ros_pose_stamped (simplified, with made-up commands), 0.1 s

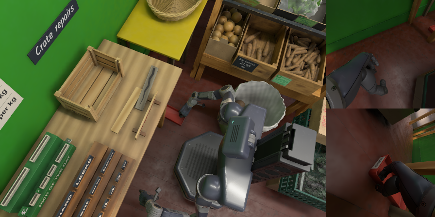R 341 -392 26, 38 -10 -92, 1 99 -10, 17, tips 14 30 124, 20 62 125, 6 63 125, -10 41 59, -21 40 55. L 340 322 346, -27 -34 -90, -96 3 27, 30, tips 16 -16 107, 16 -78 107, 6 -44 74, -10 -40 66, -22 -39 60. Camera 327 399 1883, 9 -38 -92, -93 -36 6
right_pose: {position: {x: 0.3412, y: -0.3919, z: 0.0264}, orientation: {x: -0.003, y: 0.980, z: -0.053, w: 0.194}}
right_gripper: {position: 0.0171}
right_thumb: {thumb_x: 0.0145, thumb_y: 0.0303, thumb_z: 0.1241}
right_index: {index_x: 0.0200, index_y: 0.0623, index_z: 0.1252}
right_middle: {middle_x: 0.0061, middle_y: 0.0625, middle_z: 0.1254}
right_ring: {ring_x: -0.0099, ring_y: 0.0409, ring_z: 0.0595}
right_little: {little_x: -0.0215, little_y: 0.0400, little_z: 0.0548}
left_pose: {position: {x: 0.3402, y: 0.3218, z: 0.3460}, orientation: {x: 0.696, y: -0.683, z: 0.025, w: 0.220}}
left_gripper: {position: 0.0300}
left_thumb: {thumb_x: 0.0157, thumb_y: -0.0158, thumb_z: 0.1069}
left_index: {index_x: 0.0161, index_y: -0.0775, index_z: 0.1073}
left_middle: {middle_x: 0.0059, middle_y: -0.0440, middle_z: 0.0743}
left_ring: {ring_x: -0.0101, ring_y: -0.0399, ring_z: 0.0661}
left_little: {little_x: -0.0215, little_y: -0.0389, little_z: 0.0600}

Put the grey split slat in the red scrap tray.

right_pose: {position: {x: 0.3426, y: -0.3907, z: 0.0282}, orientation: {x: -0.003, y: 0.980, z: -0.051, w: 0.192}}
right_gripper: {position: 0.0195}
right_thumb: {thumb_x: 0.0149, thumb_y: 0.0275, thumb_z: 0.1242}
right_index: {index_x: 0.0229, index_y: 0.0662, index_z: 0.1252}
right_middle: {middle_x: 0.0061, middle_y: 0.0662, middle_z: 0.1255}
right_ring: {ring_x: -0.0099, ring_y: 0.0407, ring_z: 0.0633}
right_little: {little_x: -0.0216, little_y: 0.0401, little_z: 0.0564}
left_pose: {position: {x: 0.3400, y: 0.3213, z: 0.3466}, orientation: {x: 0.696, y: -0.683, z: 0.024, w: 0.220}}
left_thumb: {thumb_x: 0.0157, thumb_y: -0.0159, thumb_z: 0.1065}
left_index: {index_x: 0.0157, index_y: -0.0777, index_z: 0.1073}
left_middle: {middle_x: 0.0059, middle_y: -0.0440, middle_z: 0.0744}
left_ring: {ring_x: -0.0102, ring_y: -0.0400, ring_z: 0.0654}
left_little: {little_x: -0.0213, little_y: -0.0389, little_z: 0.0601}
